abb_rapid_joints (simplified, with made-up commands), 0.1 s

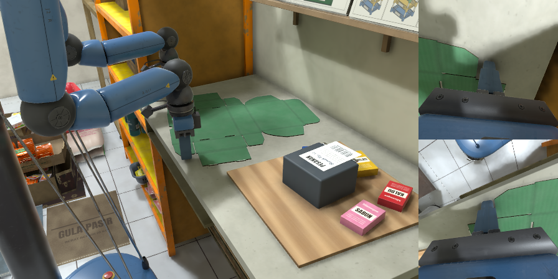R joints -15 -15 108 -2 -94 35, 332 -156 882, -1 -4 -100, 35 94 -4, 0. L joints -2 5 88 -2 -92 -18, 468 207 882, 1 3 -100, 34 94 3, 0. Torso joints 822. Base. Camera -18 -949 1401, 41 77 -48, 86 -50 -6
T_ROB_R: MoveAbsJ [-14.9,-14.6,107.6,-1.8,-94.2,35.2], v10, fine, tool0;
T_ROB_R: g_MoveTo 0.0;
T_ROB_L: MoveAbsJ [-2.1,4.9,87.7,-1.5,-92.1,-18.1], v10, fine, tool0;
T_ROB_L: g_MoveTo 0.0;
Set_torso [822.1];
Set_base [0.0,0.0,0.0];

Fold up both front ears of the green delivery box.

T_ROB_R: MoveAbsJ [-16.4,-13.7,106.5,-1.7,-94.1,36.7], v60, fine, tool0;
T_ROB_L: MoveAbsJ [-3.4,4.2,88.1,-1.5,-91.9,-16.8], v60, fine, tool0;
Set_base [0.1,-0.1,0.0];
